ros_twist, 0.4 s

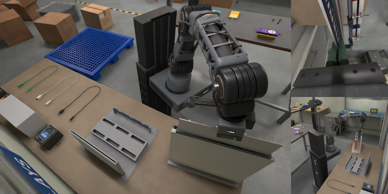R 484 -230 369, 14 10 -98, -59 81 -1, 2. Base. Camera 545 -506 786, -56 31 -77, 56 83 -7

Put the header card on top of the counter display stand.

twist: {linear: {x: 0.001, y: 0.001, z: 0.000}, angular: {x: 0.00, y: 0.00, z: 0.00}}
gripper: {position: 0.023}
cmd_vel: {linear: {x: 0.000, y: 0.000}, angular: {z: 0.000}}
